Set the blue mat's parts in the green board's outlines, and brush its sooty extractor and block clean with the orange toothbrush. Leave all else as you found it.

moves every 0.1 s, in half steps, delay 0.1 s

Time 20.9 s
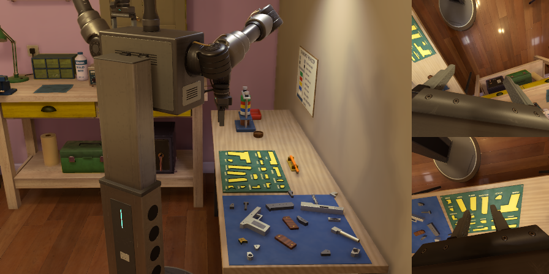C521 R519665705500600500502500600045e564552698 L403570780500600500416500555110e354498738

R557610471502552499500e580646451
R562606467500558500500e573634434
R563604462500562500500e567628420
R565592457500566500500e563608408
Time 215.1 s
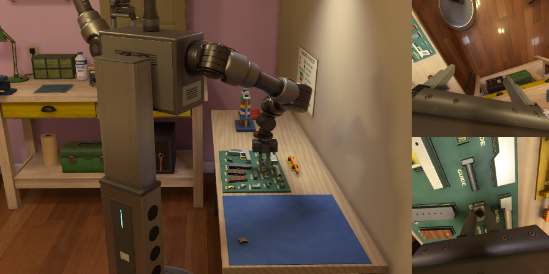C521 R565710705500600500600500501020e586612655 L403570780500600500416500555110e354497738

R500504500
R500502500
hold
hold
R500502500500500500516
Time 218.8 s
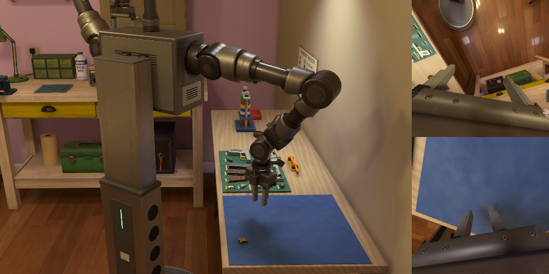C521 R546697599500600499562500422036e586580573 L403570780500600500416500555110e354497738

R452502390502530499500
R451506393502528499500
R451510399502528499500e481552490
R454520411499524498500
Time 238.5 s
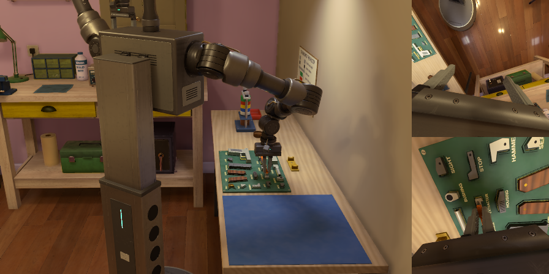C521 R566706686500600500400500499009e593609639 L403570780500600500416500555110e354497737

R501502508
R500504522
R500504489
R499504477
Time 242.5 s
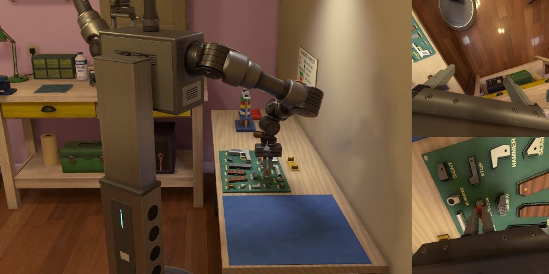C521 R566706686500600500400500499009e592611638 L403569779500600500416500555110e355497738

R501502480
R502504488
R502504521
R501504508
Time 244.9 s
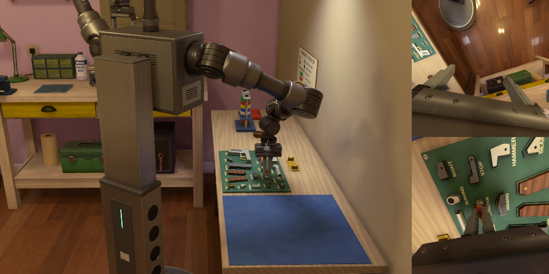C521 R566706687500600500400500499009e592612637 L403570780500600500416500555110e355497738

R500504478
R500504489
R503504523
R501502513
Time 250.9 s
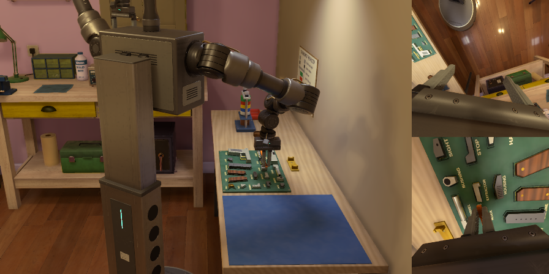C521 R566702695500600500400500498009e591610644 L403570780500600500416500555110e354497738

R497494519
R495496541500502500500e492496540
R493504552e489490558
R496514549e487492555
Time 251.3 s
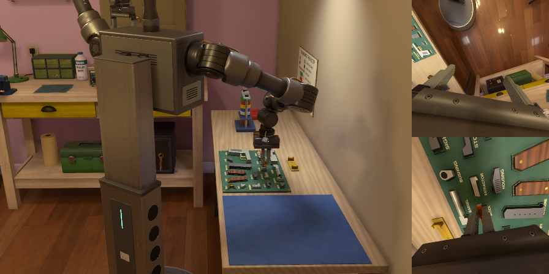C521 R565702701500600500400500499009e589609651 L403570780500600500416500555110e354497738

R498520533
R499516513
R499510503
hold
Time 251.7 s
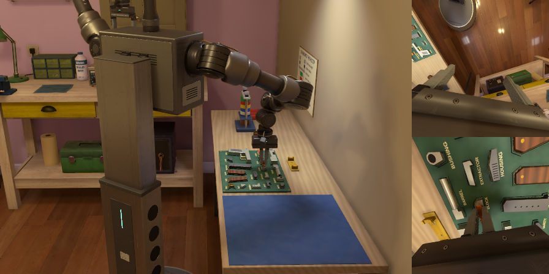C521 R565705705500600500400500499009e588610655 L403570780500600500416500555110e354497738

hold
hold
hold
R501502497
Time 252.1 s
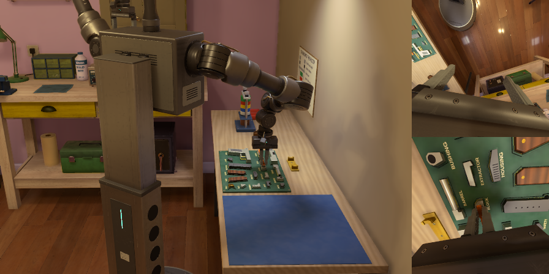C521 R565705705500600500400500499009e588610655 L403570780500600500416500555110e354497738

R501504491
R501506497
R500506517
R500506515
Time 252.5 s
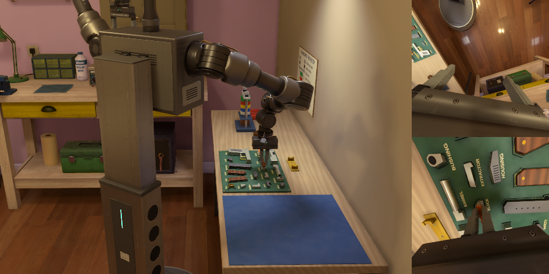C521 R565705705500600500400500499009e588610655 L403570780500600500416500555110e354497738

R500504485
R499504477
R500506504
R498504518498500501500
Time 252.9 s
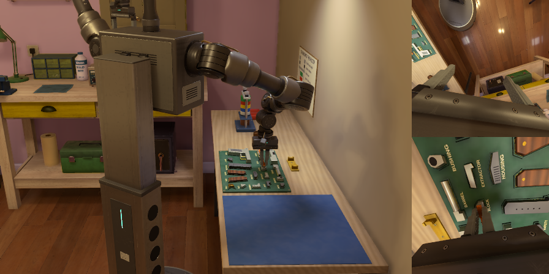C521 R565705705500600500400500499009e588610654 L403570780500600500416500555110e354497738

R498504490
R501504480
R501504508
R499504520
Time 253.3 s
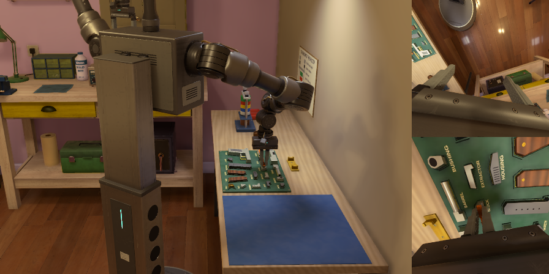C521 R565705704500600500400500499009e588610654 L403570780500600500416500555110e354497738

R499504492
hold
R501504508
R499504520
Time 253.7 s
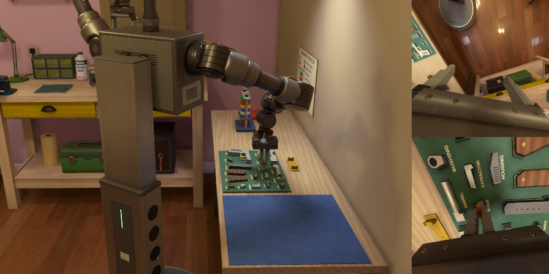C521 R565705704500600500400500499009e588610654 L403570780500600500416500555110e355497738

R499502492
R500504478
R501504508
R499504520
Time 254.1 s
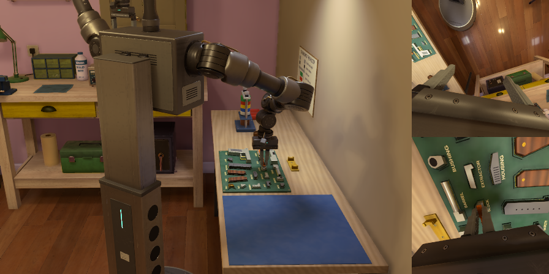C521 R565705706500600500400500499009e588611654 L403570780500600500416500555110e355497738

R499502492
R500504478
R501504508
R499504520
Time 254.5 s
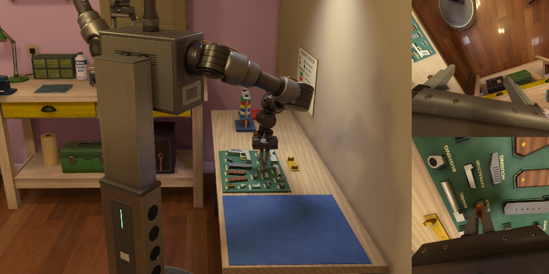C521 R565705706500600500400500499009e588611654 L403570780500600500416500555110e355497738

R499504492
hold
R500504506
R500504517
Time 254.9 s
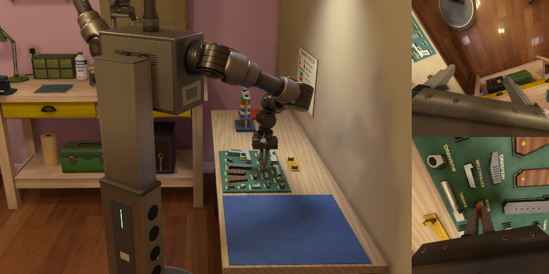C521 R565705705500600500400500499009e588611654 L403570780500600500416500555110e354497738

R499504492
hold
R500504506
hold
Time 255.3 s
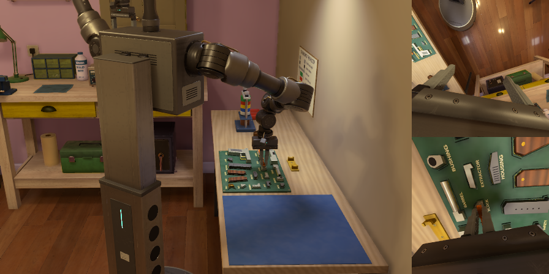C521 R565705704500600500400500499009e587611654 L403570780500600500416500555110e354497738

R501504491
R501504480
R500504506
hold
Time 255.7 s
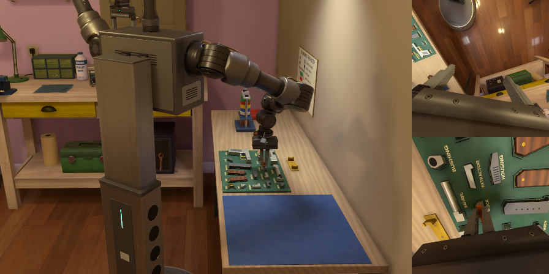C521 R565705705500600500400500499009e587611654 L403570780500600500416500555110e354497738

R499502492
R501504480
R501504508
R501504519
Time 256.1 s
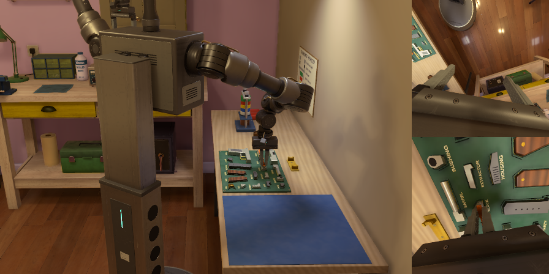C521 R565705705500600500400500499009e587611654 L403570780500600500416500555110e355497738

R501502491
R501502480
R501504508
R499502520
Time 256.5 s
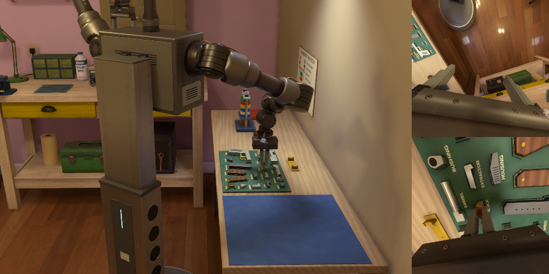C521 R565705705500600500400500499009e587611654 L403570780500600500416500555110e355497738

R499502492
R501502480
R501504508
R501502519
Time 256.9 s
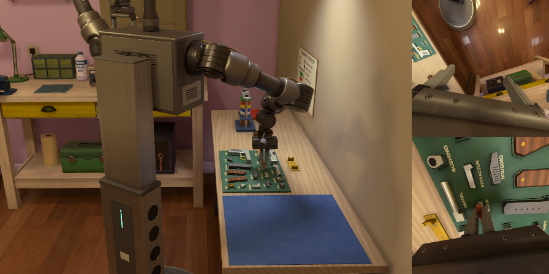C521 R565705705500600500400500499009e587612654 L403570780500600500416500555110e355497738

R499502492
R501502480
R501504508
R501504519
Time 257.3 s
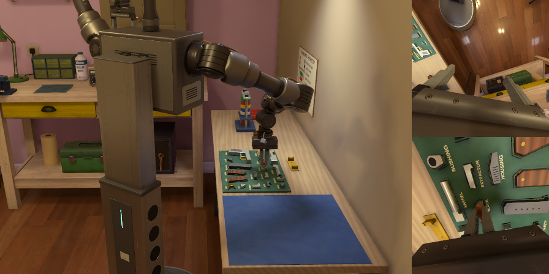C521 R565705705500600500400500499009e587612654 L403570780500600500416500555110e355497738

R501502491
R501504480
R501504508
R501504519
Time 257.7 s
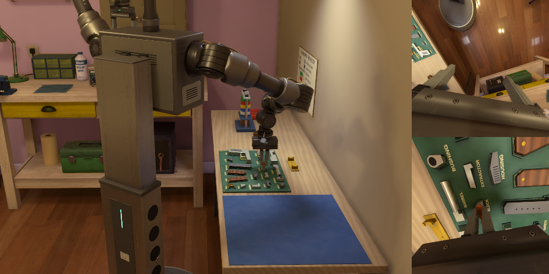C521 R565705705500600500400500499009e587612654 L403570780500600500416500555110e355497738

R501504491
hold
R500504506
R501504519
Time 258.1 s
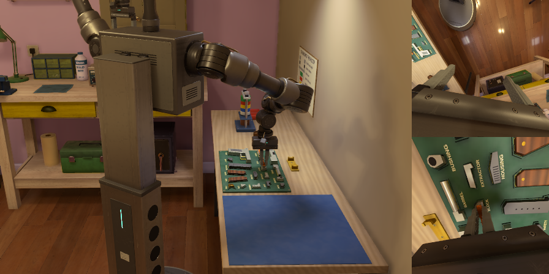C521 R565705705500600500400500499009e587612654 L403570780500600500416500555110e354497738

R499504492
R501504480
R501504508
R501504519
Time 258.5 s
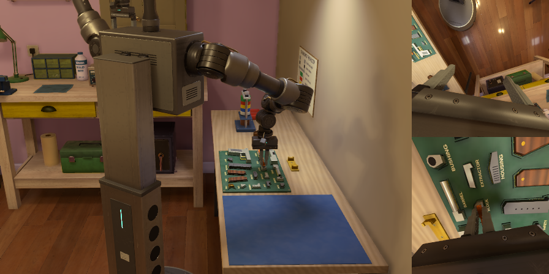C521 R565705705500600500400500499009e587612654 L403570780500600500416500555110e354497738

R500502489
R501504480
R501504508
R501504519
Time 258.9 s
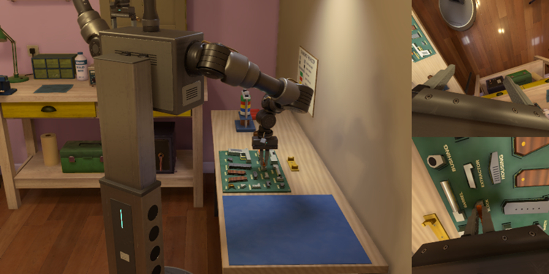C521 R565705705500600500400500499009e587612654 L403570780500600500416500555110e355497738

R501502491
R501502480
R501504508
R500504532
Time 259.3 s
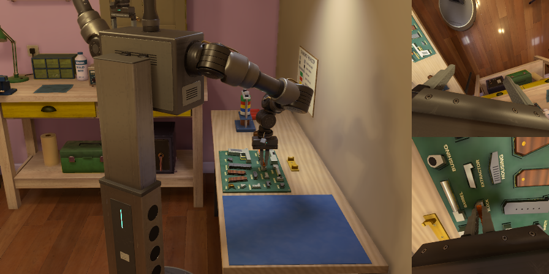C521 R565705705500600500400500499009e587612654 L403570780500600500416500555110e354497738

R499504530
hold
hold
hold
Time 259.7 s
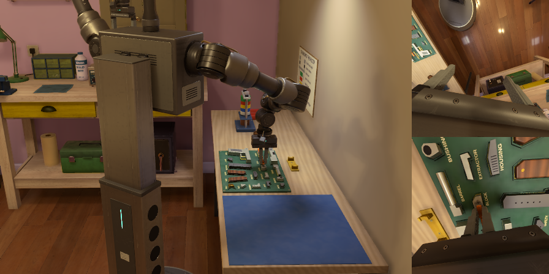C521 R564705708500600499400500499009e585612657 L402570780500600500416500555110e354497738

R503504497
R503502475
R505502457
R502504482
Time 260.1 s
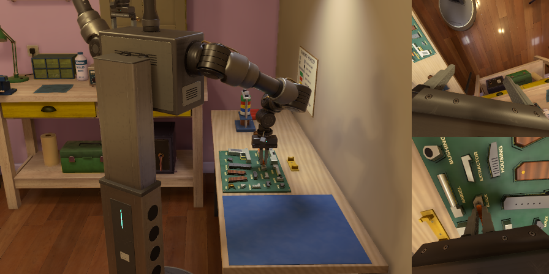C521 R565705705500600500400500499009e587612654 L403570780500600500416500555110e354497738

R501504519
R500504511
R501502480
R500504489503500501500
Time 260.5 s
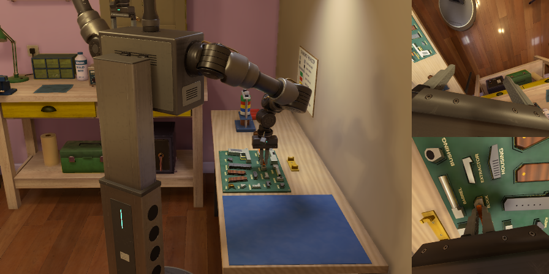C521 R565705705500600500400500499009e587613653 L402570780500600500416500555110e354497737

R501504519
R499504509
R499504481
R500504489
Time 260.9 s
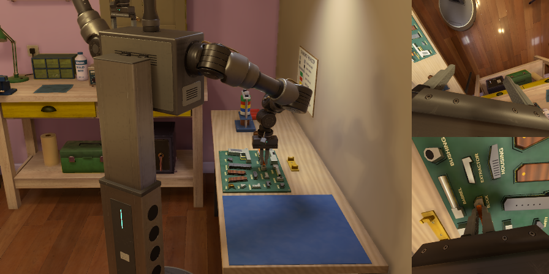C521 R565705704500600501400500499009e587613653 L403570780500600500416500555110e354497737

R501504519
R501502508
R501502480
R501504491500500500500
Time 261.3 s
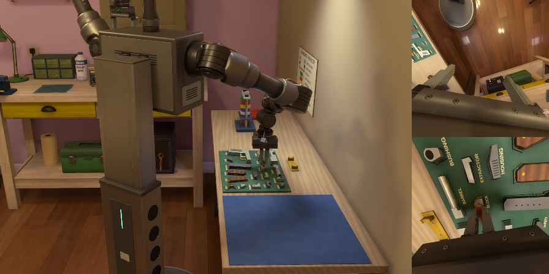C521 R565705704500600501400500499009e587613653 L403570780500600500416500555110e354497737

R500504522
R499502509
R501502480
R502504488
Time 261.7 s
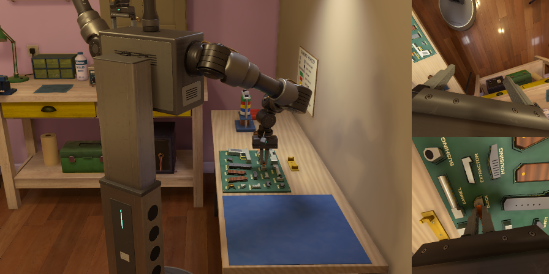C521 R565705704500600501400500499009e587613653 L403570780500600500416500555110e354497737

R502504521
R500502511
R499502481
R501504491
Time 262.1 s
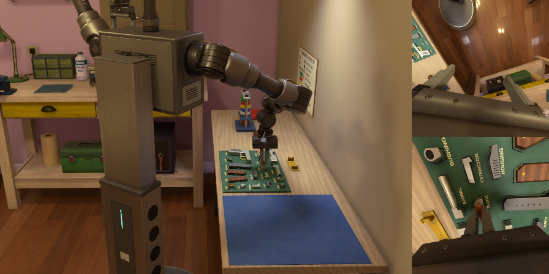C521 R565705705500600501400500499009e587613653 L403570780500600500416500555110e354497737

R501504519
R500502511
R500502478
R501502491
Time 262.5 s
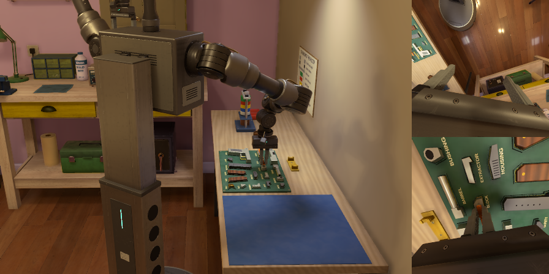C521 R565705705500600501400500499009e587613653 L403570780500600500416500555110e354497737

R501504519
R500504511
R500504478
R500504489
